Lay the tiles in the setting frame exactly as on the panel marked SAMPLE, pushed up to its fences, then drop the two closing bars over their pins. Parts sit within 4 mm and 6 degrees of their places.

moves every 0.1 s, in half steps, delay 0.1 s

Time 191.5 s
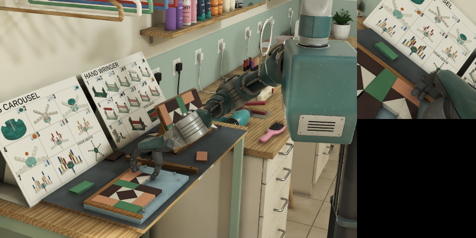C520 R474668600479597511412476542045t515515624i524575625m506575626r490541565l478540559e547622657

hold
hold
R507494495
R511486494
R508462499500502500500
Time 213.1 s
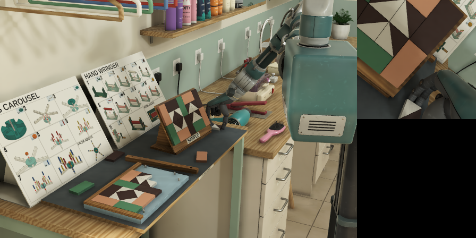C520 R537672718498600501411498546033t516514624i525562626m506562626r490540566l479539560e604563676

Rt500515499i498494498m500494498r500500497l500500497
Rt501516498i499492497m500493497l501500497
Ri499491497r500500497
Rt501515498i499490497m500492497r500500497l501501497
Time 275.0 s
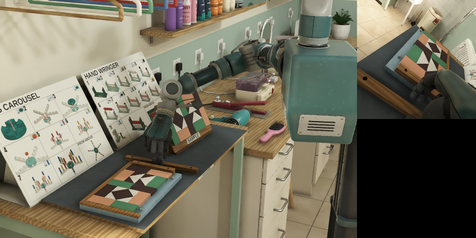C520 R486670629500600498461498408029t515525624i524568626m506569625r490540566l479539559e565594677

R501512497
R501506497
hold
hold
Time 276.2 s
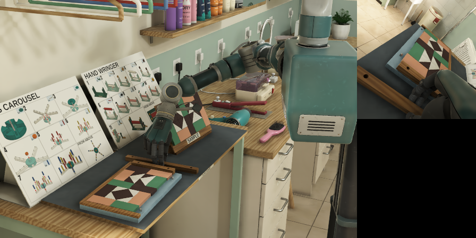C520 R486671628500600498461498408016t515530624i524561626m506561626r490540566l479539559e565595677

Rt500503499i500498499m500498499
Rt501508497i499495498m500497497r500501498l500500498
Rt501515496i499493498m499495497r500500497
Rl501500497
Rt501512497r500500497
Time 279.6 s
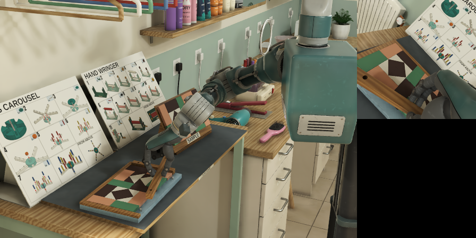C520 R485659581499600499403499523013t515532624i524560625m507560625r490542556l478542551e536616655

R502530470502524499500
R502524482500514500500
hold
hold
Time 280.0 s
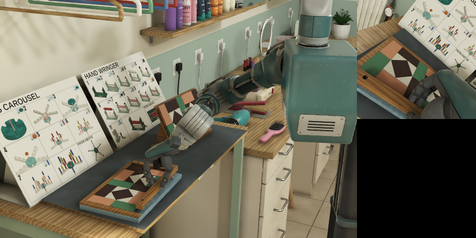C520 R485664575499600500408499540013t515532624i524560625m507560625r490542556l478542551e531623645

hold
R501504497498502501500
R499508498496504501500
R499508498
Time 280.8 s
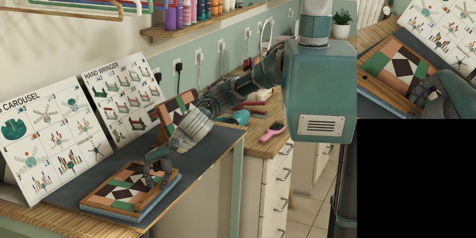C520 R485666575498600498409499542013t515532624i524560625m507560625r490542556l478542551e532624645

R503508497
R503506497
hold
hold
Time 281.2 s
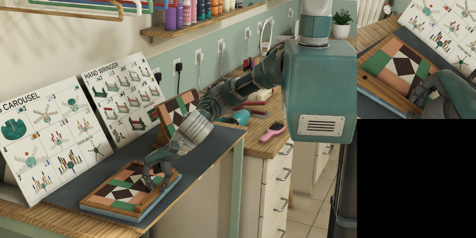C520 R485667575498600499409499542013t515532624i524560625m507560625r490542556l478542551e532624644

hold
Rt501506498i499497499m500497499
Rt500499500i500499500m500499500
Ri500501500m500501500
Rt500499500i500502500m500502500
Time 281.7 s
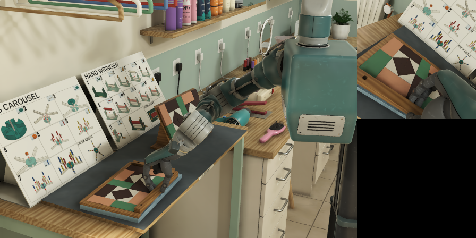C520 R485667575498600499409499542015t515530624i524560625m507561625r490542556l478542551e532624644

Rt500499500i500503500m500503500
R502500499t500498500i500503500m500503500
Rt500497500i500505500m500505500r500500503l500499503
Rr500499504
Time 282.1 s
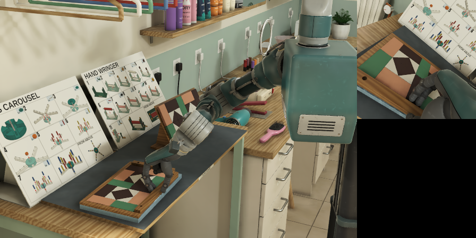C520 R485667575498600499409499542020t515529624i524564625m507564625r490542556l478542551e532624645

Rm500504500r500497505l501498506
Rr500499505l500499504
Rr500499505l500500503
Rm499500500r500501503l500500502
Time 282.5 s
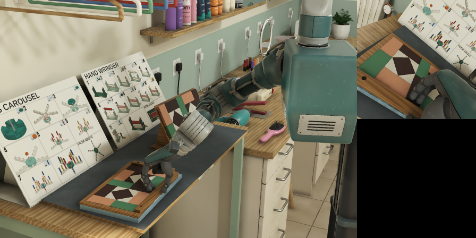C520 R485667575498600499409499542025t515527624i524567625m507568625r490540562l478540557e532624645

Rr500500502
Rr500500502
Rl500500501
R501490497t500499500i500501500m500501500
R501476497
R501454497t500494500i500506500m500505500l501499501
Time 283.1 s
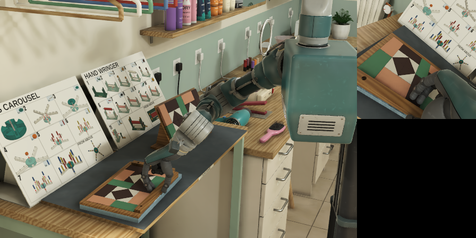C520 R485667575498600499409499542026t515527624i524567625m506568625r490540566l478540559e532624645

R503430497t500489500i500511500m500510500e479476501
R498410501t500484500i500515500m500515500e471464502
R492396507i500512500e469456503
R475402520502500499500e474452512
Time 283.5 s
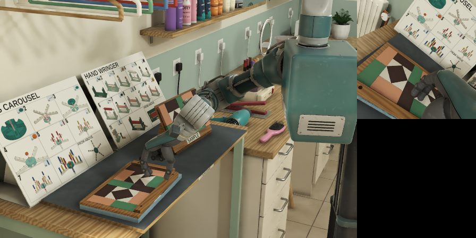C520 R485654575498600498409499542046t515517624i524578626m506577625r490540566l479539560e528620645

R454420536
R433450554502500499500
R422476565503500501500
R425494562504500501500
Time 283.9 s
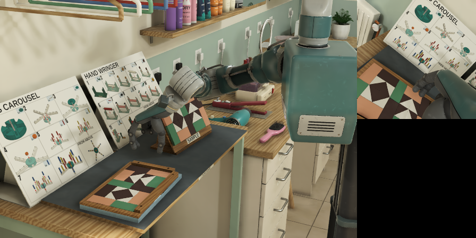C520 R476638582499600499409499542060t515509624i524584625m506584625r490540566l479539560e525611648

R437498549
R458498530
R481498513
hold
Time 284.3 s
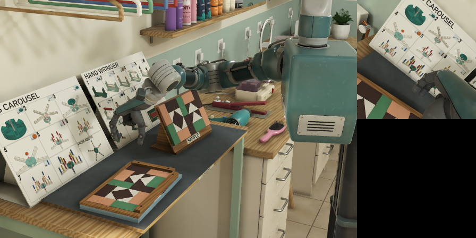C520 R462637593499600501409499542060t515509624i524584625m506584625r490540566l479539560e527607652

hold
hold
hold
hold
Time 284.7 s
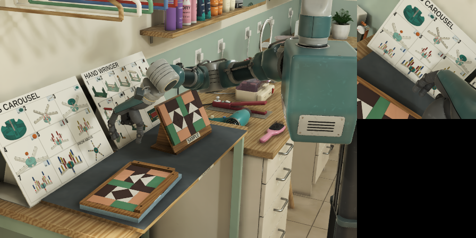C520 R462637594499600501409499541060t515509624i524584625m506584625r490540566l479539560e527607652

hold
hold
hold
hold
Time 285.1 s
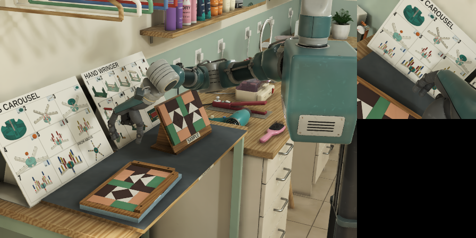C520 R462637594499600501409498541060t515509624i524584625m506584625r490540566l479539560e527607652

hold
hold
hold
hold
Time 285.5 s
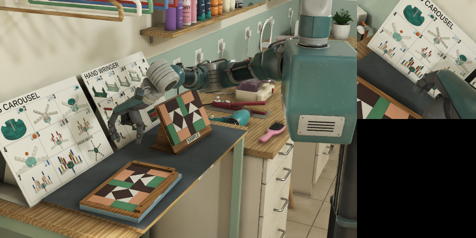C520 R462637594499600501409498541060t515509624i524584625m506584625r490540566l479539560e527607652

done
